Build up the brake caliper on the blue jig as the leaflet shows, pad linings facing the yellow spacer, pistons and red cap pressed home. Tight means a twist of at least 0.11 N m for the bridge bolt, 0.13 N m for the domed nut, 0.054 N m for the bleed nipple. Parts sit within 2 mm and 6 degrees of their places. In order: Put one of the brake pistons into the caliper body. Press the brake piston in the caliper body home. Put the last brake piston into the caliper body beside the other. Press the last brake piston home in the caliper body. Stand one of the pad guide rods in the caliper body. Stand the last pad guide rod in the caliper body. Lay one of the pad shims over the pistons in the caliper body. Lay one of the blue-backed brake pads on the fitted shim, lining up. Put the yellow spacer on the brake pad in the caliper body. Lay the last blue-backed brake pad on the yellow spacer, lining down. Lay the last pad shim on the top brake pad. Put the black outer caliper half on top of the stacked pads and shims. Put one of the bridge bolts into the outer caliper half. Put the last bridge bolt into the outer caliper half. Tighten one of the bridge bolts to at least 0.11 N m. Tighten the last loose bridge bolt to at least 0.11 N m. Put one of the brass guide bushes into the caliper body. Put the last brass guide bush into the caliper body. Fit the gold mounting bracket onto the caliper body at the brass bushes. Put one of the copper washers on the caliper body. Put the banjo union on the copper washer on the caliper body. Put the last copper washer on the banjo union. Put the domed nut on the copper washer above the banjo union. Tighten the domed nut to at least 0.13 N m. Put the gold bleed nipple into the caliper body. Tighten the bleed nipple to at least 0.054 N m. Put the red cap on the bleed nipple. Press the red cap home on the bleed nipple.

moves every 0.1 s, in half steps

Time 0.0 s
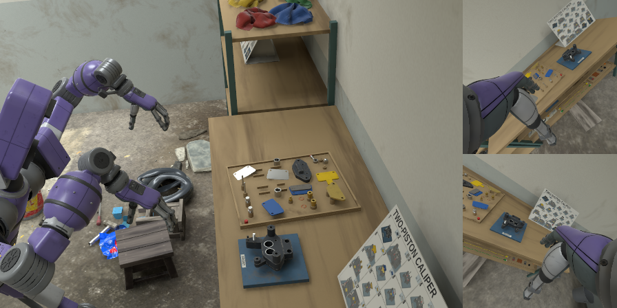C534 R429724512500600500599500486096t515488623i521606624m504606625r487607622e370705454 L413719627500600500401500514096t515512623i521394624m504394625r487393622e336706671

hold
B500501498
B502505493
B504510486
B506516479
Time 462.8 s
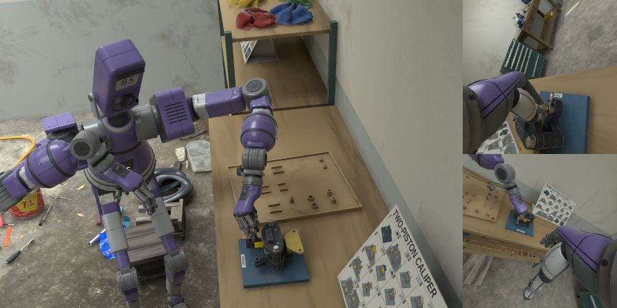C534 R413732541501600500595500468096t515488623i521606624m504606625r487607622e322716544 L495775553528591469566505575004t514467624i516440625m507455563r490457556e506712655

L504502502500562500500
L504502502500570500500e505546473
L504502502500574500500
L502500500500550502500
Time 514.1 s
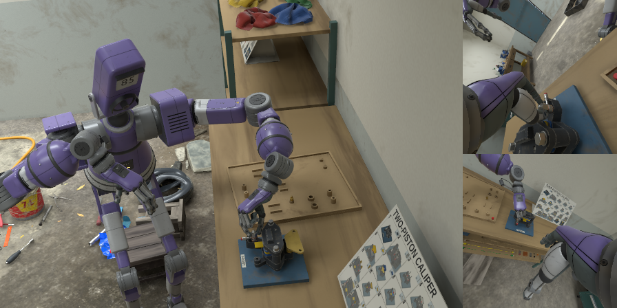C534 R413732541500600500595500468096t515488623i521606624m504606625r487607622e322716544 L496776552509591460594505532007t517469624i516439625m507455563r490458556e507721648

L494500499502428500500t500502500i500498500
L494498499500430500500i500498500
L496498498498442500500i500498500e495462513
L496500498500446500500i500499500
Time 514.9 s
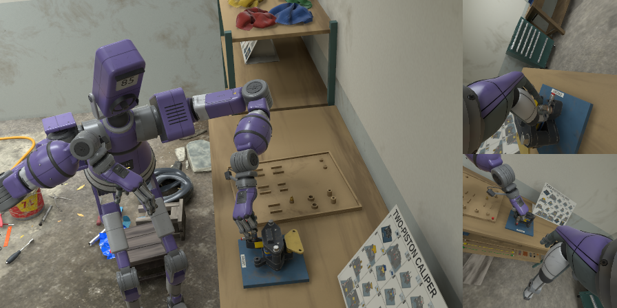C534 R413732541500600500595500468096t515488623i521606624m504606625r487607622e322716544 L495776553536591482537504593010t517471624i516436625m507455563r490458556e506713652

L501498494498424500500t499501500i499499500m500500506r500501505e501532458
L501500492498410500500m500500507r500502506
L501500490500392498500i499498500m499500506r500501506e478496394
L503496488500384498500t498501500m499500505r500500505e463496373
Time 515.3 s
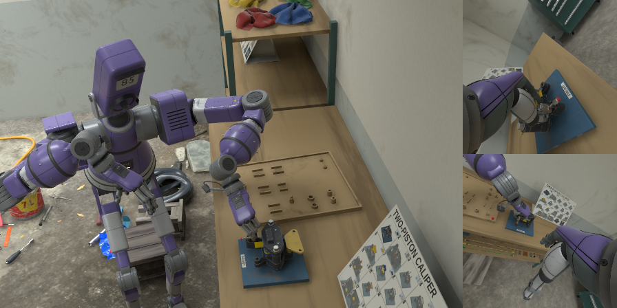C534 R413732541500600500595500468096t515488623i521606624m504606625r487607622e322716544 L495776552540592506475505597011t516472624i516435625m507456570r490460562e504716639

L503502492500390498500t499501500m500501504
L502502496500424498500m500500502r500500502
L500500500502466498500m500500502
hold
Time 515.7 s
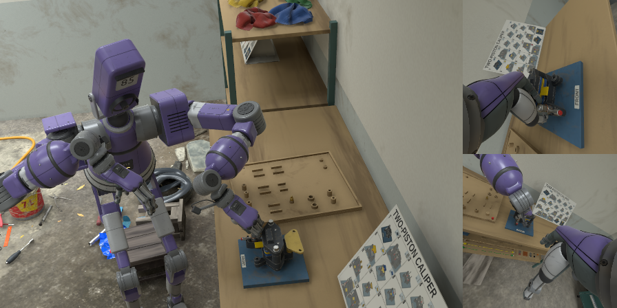C534 R413732541500600500595500468096t515488623i521606624m504606625r487607622e322716544 L495776552532591526429505570012t515472624i515434625m506457573r490460566e498715622

hold
L500500500502502502500
Lt500496500i500503500
hold
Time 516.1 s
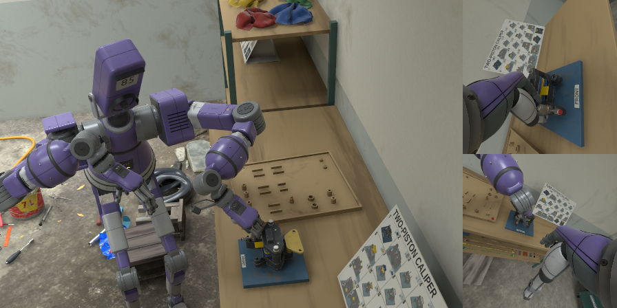C534 R413732541501600500595500468096t515488623i521606624m504606625r487607622e322716544 L495776552531591527429504570012t515472624i516434625m506457574r490460566e498715622

Li500503500
Lt500497500i500504500
L500502500500502500500t500497500
Lt500502500i500504500
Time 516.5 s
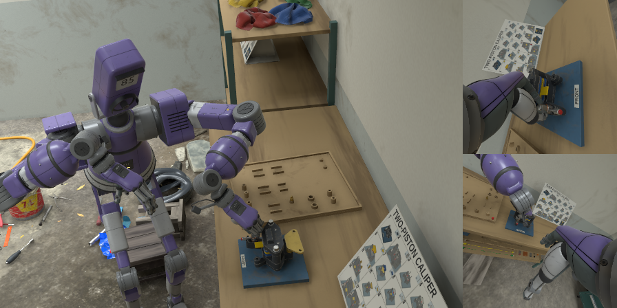C534 R413732541501600500595500468096t515488623i521606624m504606625r487607622e322716544 L495776552532591526429504571006t515468624i516438625m506457574r490460566e498715622

L500500500500504500500t500501500i500501500
L500500502500528500500t501489497i502511497m500500498r500500499
L498500504500556500500t502477492i504521491m500500497r500500497
L497500506498570500500t503470487i505528486
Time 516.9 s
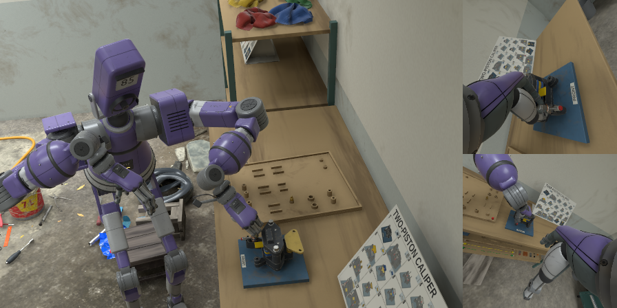C534 R413732541501600500595500468096t515488623i521606624m504606625r487607622e322716544 L495776552537591517450504587004t516467624i517441625m506456572r490460564e500715627

L499500506498572500500t503471488m500500497r500500497
L498500504500572502500t503471488i504527487m500500497r500500497e525516580
L498500504500574502500m500500497
L501500506500574502500m500500497r500500497
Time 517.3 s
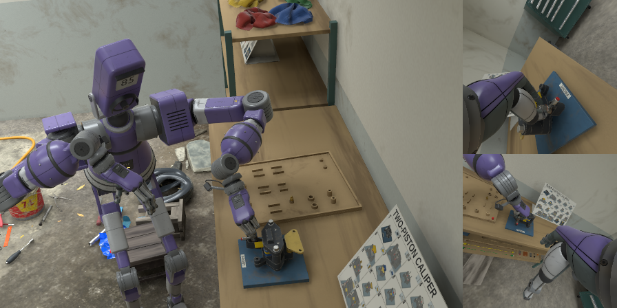C534 R413732541501600500595500468096t515488623i521606624m504606625r487607622e322716544 L495776552541591497499504600003t515467624i516441625m506456569r490460561e505717644

L501500506500574500500m500500497r500499497
L503500506500574502500
L503500506500570502500m500500497r500499498
L504500504498564502500e503512522
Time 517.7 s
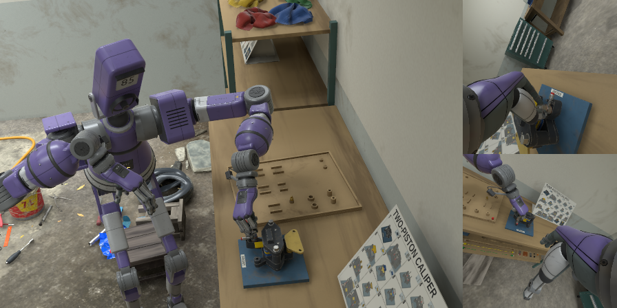C534 R413732541501600500595500468096t515488623i521606624m504606625r487607622e322716544 L495776553533592478549504587003t515467624i516441625m506456566r490459558e507718654

L504500504498562500500m500500497r500499498
L506500503500562500500
L506500501500568500500
L504500500500560500500m500499499r500499499
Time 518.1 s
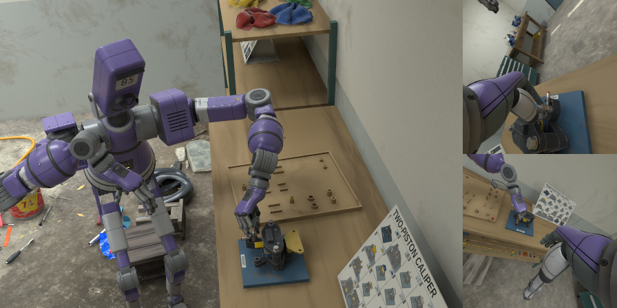C534 R413732541501600500595500468096t515488623i521606624m504606625r487607622e322716544 L495776553520592465582505558003t516467624i516441625m506456563r490458556e507721654

L502498500498532500500
hold
hold
L500498498502502500500t502477491i504522490
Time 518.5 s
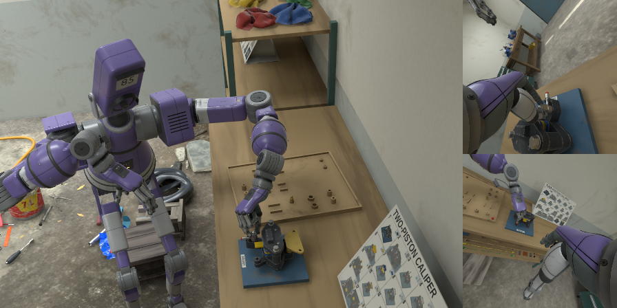C534 R413732541501600500595500468096t515488623i521606624m504606625r487607622e322716544 L495776553517591463586505550004t516467624i516441625m506455563r490457555e507722653

L500498498502498500500t501491497i502509497
L500500496502478500500t500501500i499500500
L496500498500454500500t500501500i498499500
L496500498500442500500t500501500i499498500
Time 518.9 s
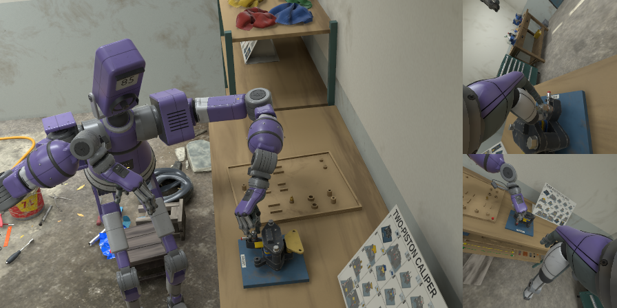C534 R413732541501600500595500468096t515488623i521606624m504606625r487607622e322716544 L495776553524591467574505567007t515469624i516439625m506455563r490457555e507720654

L496500498500440500500t500501500i499498500
L496500496500440500500t501503500i499497500
L496500496500440500500i499497499e499492490
L497500494500438500500t501502499i500499499
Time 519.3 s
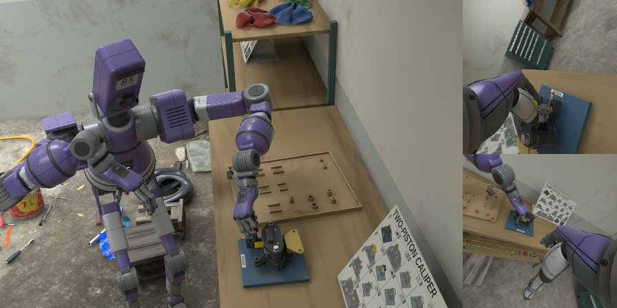C534 R413732541500600500595500468096t515488623i521606624m504606625r487607622e322716544 L495776553535592481540504592011t516472624i515436625m506455563r490457555e507716654

L499500494500434500500t500501500i500499500m500500502r500501503e498502466
L501498492500418498500t499500500m500503504r500502506
L499500492500402498500m500500505r500502508
L499498490500396498500i499499500m500500504r500502506e473484392
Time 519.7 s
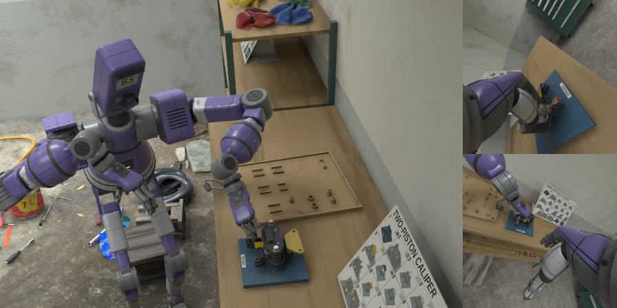C534 R413732541500600500595500468096t515488623i521606624m504606625r487607622e322716544 L495776552540591504481504598012t515472624i515435625m507457567r490459562e505715643

L501500492500402498500m500499507r500501505e468492395
L502500496500436498500
Lm500500505
hold
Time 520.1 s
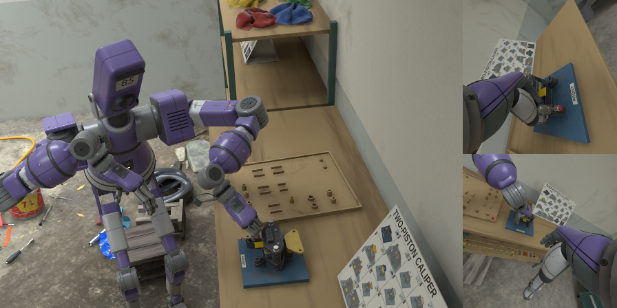C534 R413732541500600500595500468096t515488623i521606624m504606625r487607622e322716544 L495776552537591518446505584012t515472624i515434625m507456573r490460566e500714628

hold
L500502500t499499500i500502500
L500502500502502502500t500496500i501504500
L500502500500502502500i501504500
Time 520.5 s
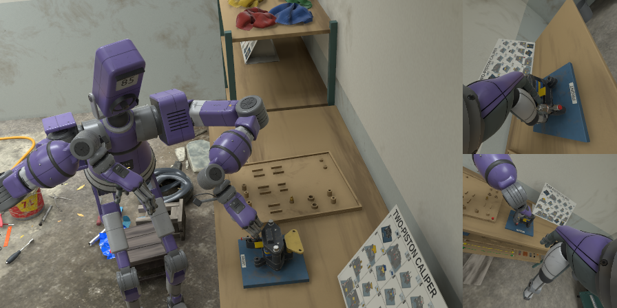C534 R413732541501600500595500468096t515488623i521606624m504606625r487607622e322716544 L495776552536591519447504585009t515470624i515436625m507456574r490460566e500714628

Lt500496500i500505500
Lt500501500i500504500
Lt500500499i500501500
Lt501488497i502510497m500500499r500500499
L500502502500502500500t503476492i504521492m500500497r500500497
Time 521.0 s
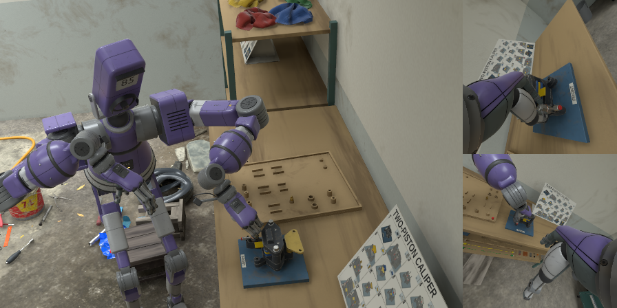C534 R413732541500600500595500468096t515488623i521606624m504606625r487607622e322716544 L495776552536591518447504585007t515470624i516439625m507456574r490460566e501714629

L500500502500526500500t503469487i505528486
L500500504500552500500t503474490i504524489m500500497r500500497
L503500508500564500500t501475490i503523489m500500497r500500497
L505500507500566500500t500475489i504523489m500500497
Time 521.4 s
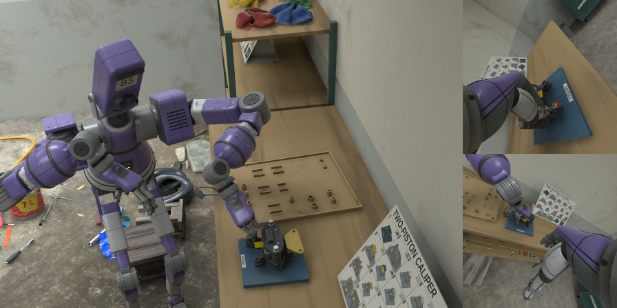C534 R413732541501600500595499468096t515488623i521606624m504606625r487607622e322716544 L494776552540591507474504597000t519464623i516443624m507456570r490460562e504714637

L507500507500568500500m500500497r500500497
L509500507498568500500t498476489m500500497r500499497
L509502507498566500500
L509502505500566500500t496478490i505524487m500500497r500499498e505510546
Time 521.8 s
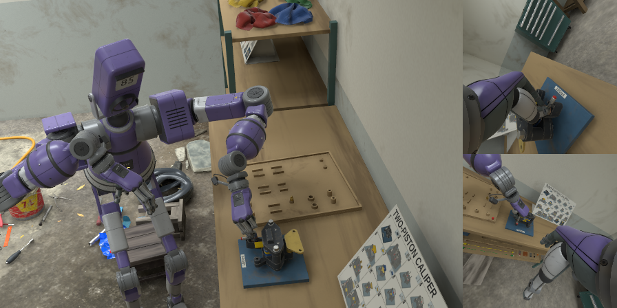C534 R413732541501600500595499468096t515488623i521606624m504606625r487607622e322716544 L494776553538592488521504598000t520462622i516442624m507456566r490459558e506716650

L510502503500566500500e504510534
L510500503498562500500i505525487m500500497r500499498e503510522
L512500501498562500500e502508514
L512500501498560500500e502516502
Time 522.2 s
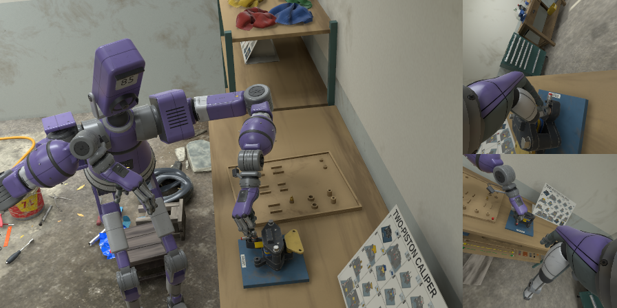C534 R413732541501600500595499468096t515488623i521606624m504606625r487607622e322716544 L494776553529592473562504579000t520462622i516443624m507456563r490458556e507718655

L512500497498546500500t495478491m500499499r500499499
L509500495496524500500
Lt499477490i504520490
L509498491498500500500
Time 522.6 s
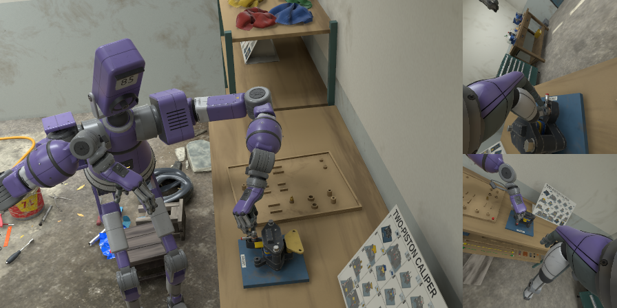C534 R413732542501600500595499468096t515488623i521606624m504606625r487607622e322716544 L494776554522592467577504564000t520462623i517446623m507455562r490457555e507720655

hold
hold
Lt498481491i503517492m500500502r500500501
Lt497493497i501505498r500501505
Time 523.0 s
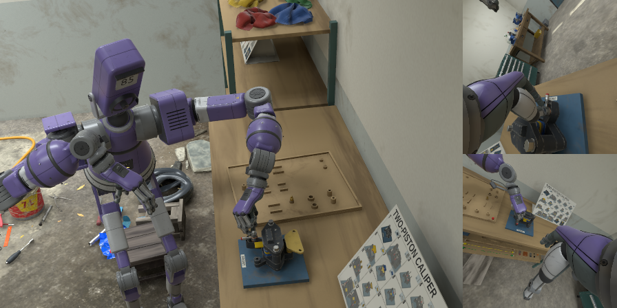C534 R413732541501600500595499468096t515488623i521606624m504606625r487607622e322716544 L494776554522592467577504564000t521462622i520446623m507455563r490457556e507720655

L509500491498488498500t495506501i498493502m499501506r500501507
L505500491500466498500t493511502i495488502m499502509r500501507
L505498489498448498500t493512502i497487502r500501506
L503500490498444500500t493510501i496491501m500500506r500501504e495466493
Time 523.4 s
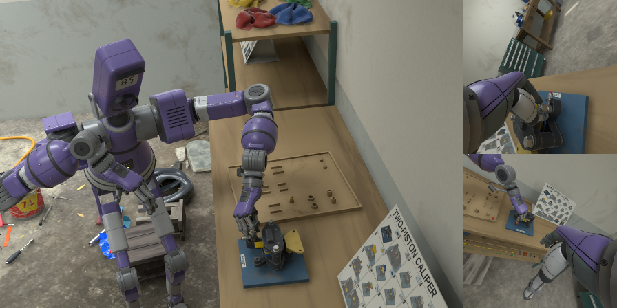C534 R413732541500600500595500468096t515488623i521606624m504606625r487607622e322716544 L495776553531592474558504582011t515472624i516434625m506457572r490459564e507717655

L497500494500442500500t497504501i498497501r500501503e494466485
L496498496500438500500t500500501i499501500
L498498496500432500500t502498500
L499498492498428500500
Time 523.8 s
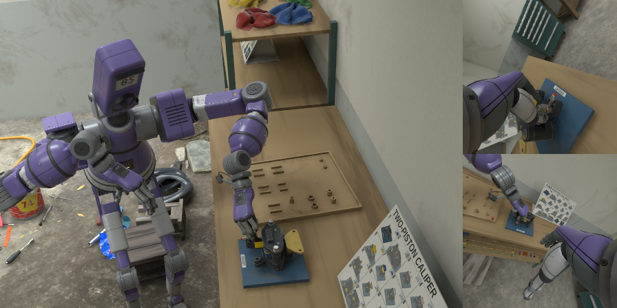C534 R413732541500600500595500468096t515488623i521606624m504606625r487607622e322716544 L495776552539592490517504599013t515473625i515433625m506456574r490460566e506712650

L499500492498420498500e488492433
L499502492500416498500i500501500
L499500494500440500500
hold
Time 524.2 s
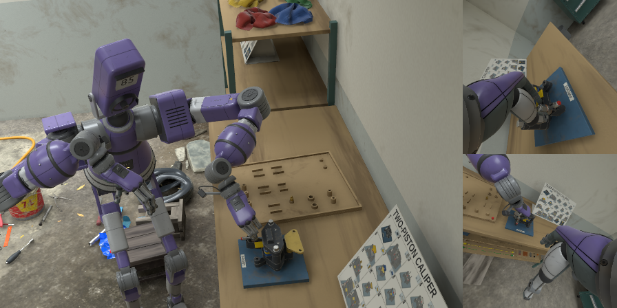C534 R413732541500600500595500468096t515488623i521606624m504606625r487607622e322716544 L495776552540591508470504595012t515472624i515434625m506456574r490460566e502710636

L500500502
L500500502500500500500
hold
Lt500498500i500503500
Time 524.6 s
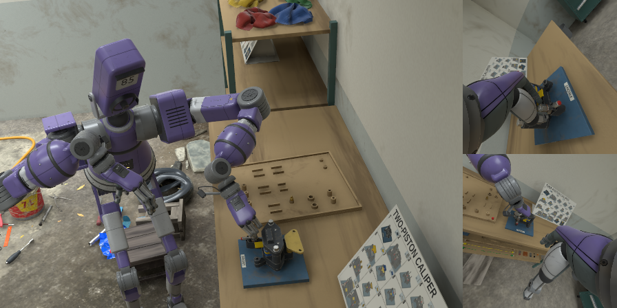C534 R413732541501600500595500468096t515488623i521606624m504606625r487607622e322716544 L495776552539591509470504595012t515472624i515434625m506456574r490460566e502710635

L500500500500502498500t500495500i501505500
L500500500500504498500i501505500
Lt500496500i501506500
L500500500500498500500t499501500i500505500
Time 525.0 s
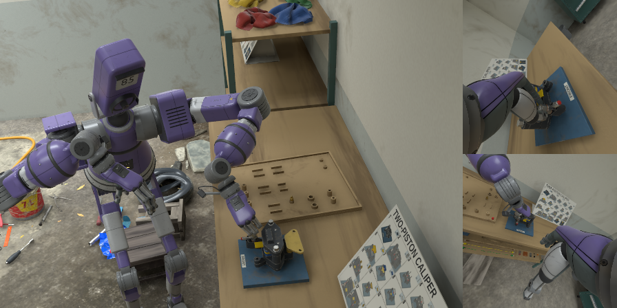C534 R413732541501600500595500468096t515488623i521606624m504606625r487607622e322716544 L495776552540591508471505596006t515469625i516439626m506456574r490460566e502710636

L500500500500498500500i500505500
L500500500500502500500t500490497i501510497m500500499r500500499
L500500500500502500500t502477492i504520491m500500497r500500497
L500500502t504468487i506529485
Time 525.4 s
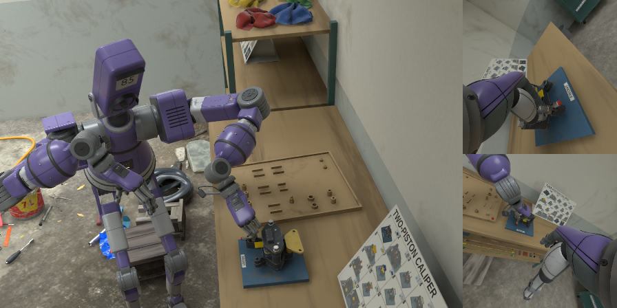C534 R413732541500600500595500468096t515488623i521606624m504606625r487607622e322716544 L495776552541591508471505596004t515468624i517442625m506456572r490460564e502710636

L500500502500520500500m500500497r500500497
L498500504500544500500m500500497r500500497
L501500506500558500500m500500497r500500497
L500500504500562500500i506529485m500500497r500500497
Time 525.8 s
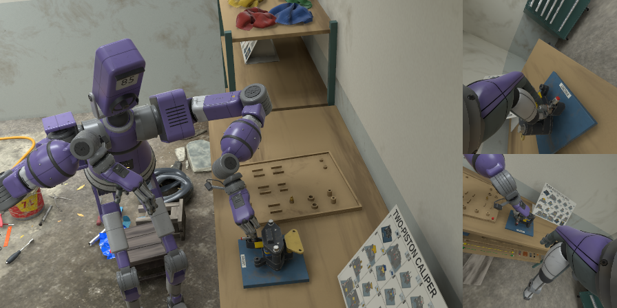C534 R413732541501600500595500468096t515488623i521606624m504606625r487607622e322716544 L495776552541591495501505600003t518467624i516441625m506456569r490460561e504711643

L500500504500564502500
L498502504500562502500t499472488i506529485m500500497r500499497e507510545
L500502504500560500500
L500502504500558500500
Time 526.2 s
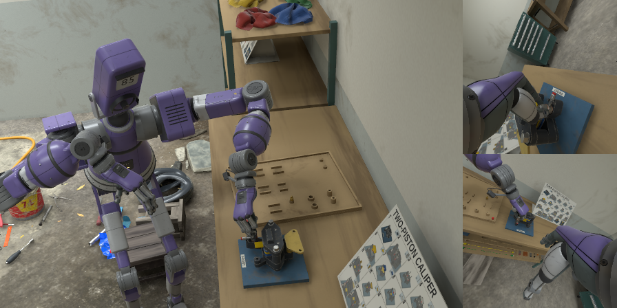C534 R413732541501600500595500468096t515488623i521606624m504606625r487607622e322716544 L495776552536591479542504590003t520466623i516441626m506456566r490459558e506712653

L500500502500542500500t497472489m500500497r500499498
hold
hold
Lt494473489m500499499r499499499
Lt495476490i505528486
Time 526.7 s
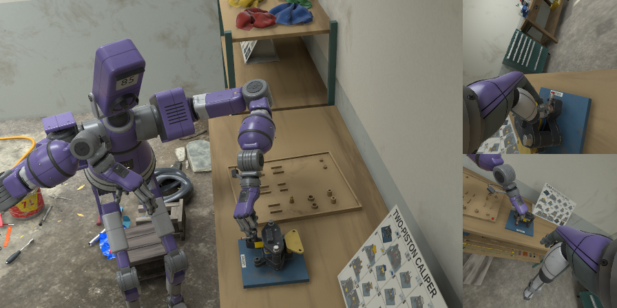C534 R413732541500600500595500468096t515488623i521606624m504606625r487607622e322716544 L495776553532591475554504584003t521466624i516440626m507455563r490457556e506712654

L498502498500502500500t497489496i502513495r500499500
Lt500501500i500499500m500501500r501501501
L496502498500488500500e500502496
L496502498500466500500t500502500i500499500r500501500e501506494
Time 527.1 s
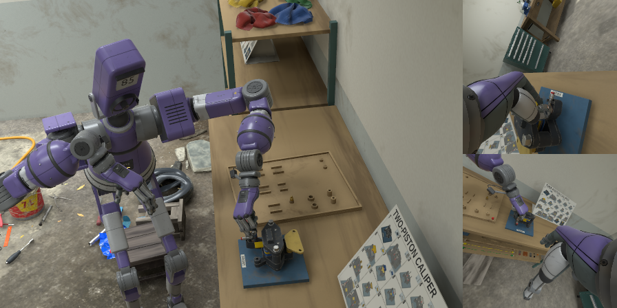C534 R413732541500600500595500468096t515488623i521606624m504606625r487607622e322716544 L495776553534591477549504587006t521468624i515438626m507456563r490458556e506712654

L498500496500448500500t500501500i500498500
L499498494500438500500t500503500i499496500
L499498494498438498500t497504500i499495499m500500502r500501504
L499498494498450498500t496504500i500497499m500501507r500502506
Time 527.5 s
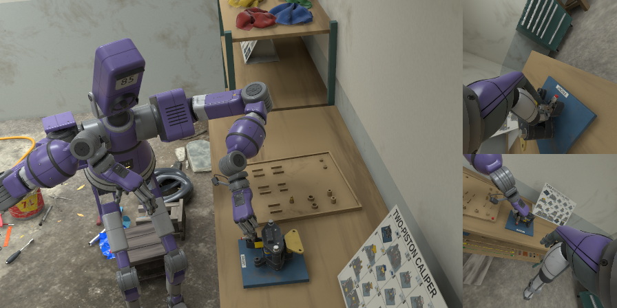C534 R413732541500600500595500468096t515488623i521606624m504606625r487607622e322716544 L495776552541591492510505599011t520471624i515434625m507456564r490459558e505711648

L500500496498466500500t495502500m500501506r500501508
L500502500500482500500t497500500
Lm500500502r500500504
Lm500500502
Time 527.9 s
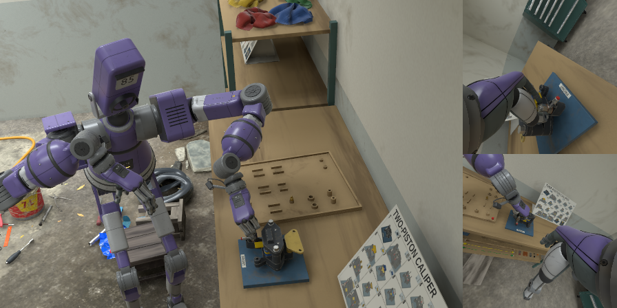C534 R413732541500600500595500468096t515488623i521606624m504606625r487607622e322716544 L495776552541591496498505600012t516472624i515434625m507457569r490460565e505711644

L498500500t499500500
Lt499497500i500503500m499499505r500500501
L498500500500502502500t499496500
L500500502502504502500
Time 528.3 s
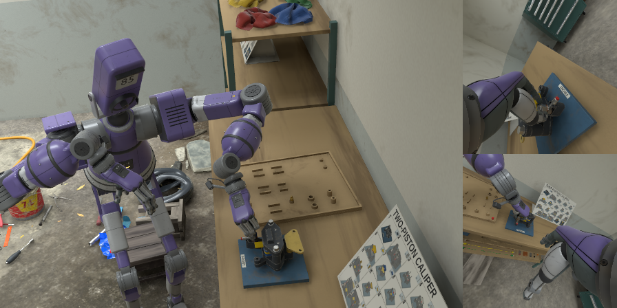C534 R413732541501600500595500468096t515488623i521606624m504606625r487607622e322716544 L495776552540591496499505600009t515470624i515436625m506457574r490460566e505711644

L502500502500502500500t500496500i500503500m500500501
Lt500502500i500503500
L500500500500500500500i500503500
Li500504500
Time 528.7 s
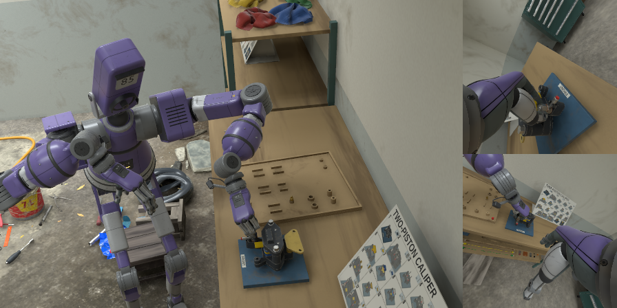C534 R413732541501600500595500468096t515488623i521606624m504606625r487607622e322716544 L495776552541591496500504600008t515471624i516438625m506457574r490460566e505711645

Li500504500
L500500502500508500500t500499500i500501500
L500500504500530500500t501490498i501508497m500500499r500500499
L501502506500552502500t502478493i503519492m500500497r500500497e507510543
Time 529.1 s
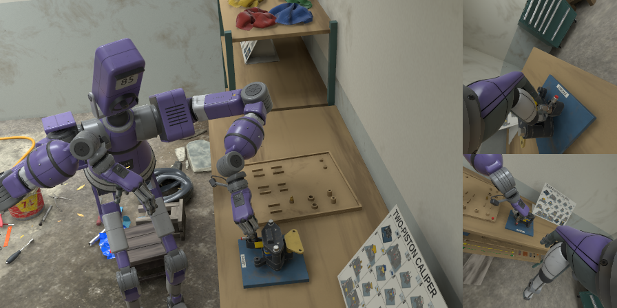C534 R413732541501600500595500468096t515488623i521606624m504606625r487607622e322716544 L495776552540591491513504599005t515468624i516440625m506457574r490460566e505711647

L501500506500564502500t504470488i506528486
L501500506500564500500t503473488m500500497r500500497
L500500504500560500500t502474489i506529486m500500497r500500497e502504520
L500500504500558502500t499475490m500500497
